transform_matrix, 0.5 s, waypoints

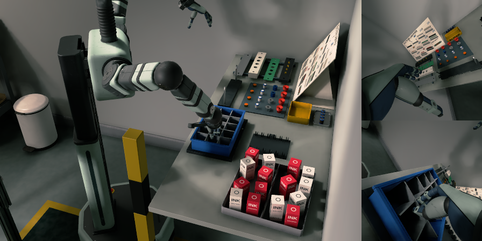R 423 -249 60, 4 2 -100, 30 95 4, 2, tips 13 31 105, 18 47 106, 3 44 105, -10 41 103. L 469 226 344, 0 0 -100, -100 0 0, 81, tips 13 10 103, 18 -89 104, 3 -89 105, -11 -90 102. Base. Camera 114 -1518 1076, 11 80 -58, 99 -16 -3
right matrix: -0.952 0.304 0.041 0.423 0.305 0.952 0.024 -0.249 -0.032 0.036 -0.999 0.060; gripper: 0.002; thumb: 0.013 0.031 0.105; index: 0.018 0.047 0.106; middle: 0.003 0.044 0.105; ring: -0.010 0.041 0.103
left matrix: 0.000 -1.000 -0.002 0.469 -1.000 0.000 0.001 0.226 -0.001 0.002 -1.000 0.344; gripper: 0.081; thumb: 0.013 0.010 0.103; index: 0.018 -0.089 0.104; middle: 0.003 -0.089 0.105; ring: -0.011 -0.090 0.102
base: 0.000 0.000 0.000

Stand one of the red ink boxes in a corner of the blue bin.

right matrix: -0.952 0.303 0.042 0.422 0.305 0.952 0.025 -0.249 -0.032 0.036 -0.999 0.060; gripper: 0.010; thumb: 0.013 0.028 0.105; index: 0.018 0.051 0.105; middle: 0.003 0.049 0.105; ring: -0.010 0.051 0.103
left matrix: 0.000 -1.000 -0.002 0.469 -1.000 0.000 0.001 0.226 -0.001 0.002 -1.000 0.345
